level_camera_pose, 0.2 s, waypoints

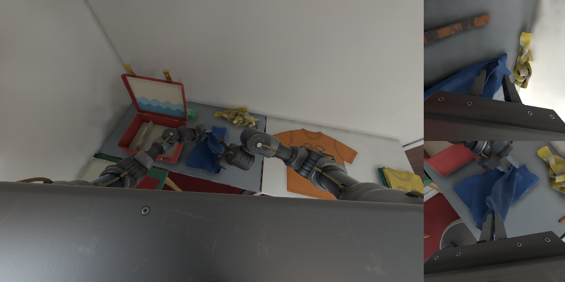R 49 653 279, -27 87 42, 63 -17 76, 5. L -22 763 478, 61 64 47, 51 -77 39, 36. Base. Head 3 61. Camera 803, 0 88 48, 100 0 0
R512663320473587542563483576005 L495691370561564547551423539036 B500500500 E500500

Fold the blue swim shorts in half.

R512663320473587542563483576006 L495691370561564547551423539000
